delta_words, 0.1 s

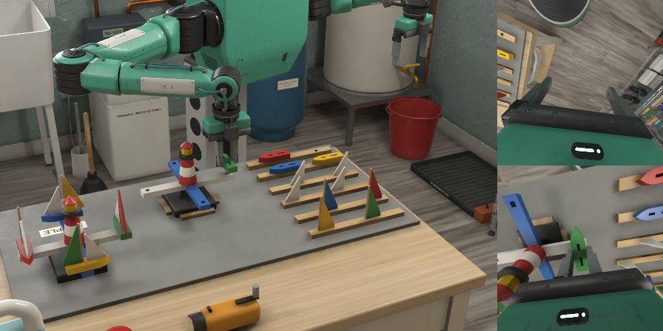R -47 879 1625, 0 100 0, 91 0 41, 25. L 471 739 2001, 0 100 1, 78 -1 62, 110. Base. Camera 1833, 0 48 88, 100 -1 0

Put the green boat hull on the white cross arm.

R down 6 near 1 tipaway 0 close 25 L right 0 B500500500
